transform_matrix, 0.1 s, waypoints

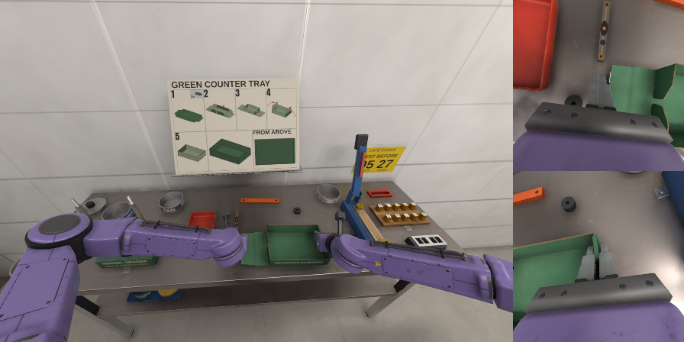R 557 -172 23, 70 15 -70, 16 -99 -5, 11. L 487 135 31, 57 9 -82, 15 -99 0, 0. Base. Camera 135 12 625, 79 10 -60, 13 -99 0
right matrix: 0.695 0.162 0.700 0.557 0.078 -0.986 0.150 -0.172 0.715 -0.050 -0.698 0.023; gripper: 0.011
left matrix: 0.809 0.149 0.569 0.487 0.122 -0.989 0.085 0.135 0.575 0.001 -0.818 0.031; gripper: 0.000
base: 0.000 0.000 0.000

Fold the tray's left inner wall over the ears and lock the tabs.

right matrix: 0.677 0.163 0.718 0.559 0.042 -0.982 0.184 -0.174 0.735 -0.095 -0.672 0.019; gripper: 0.008
left matrix: 0.809 0.153 0.567 0.489 0.125 -0.988 0.087 0.128 0.574 0.000 -0.819 0.024
base: 0.000 0.000 -0.001
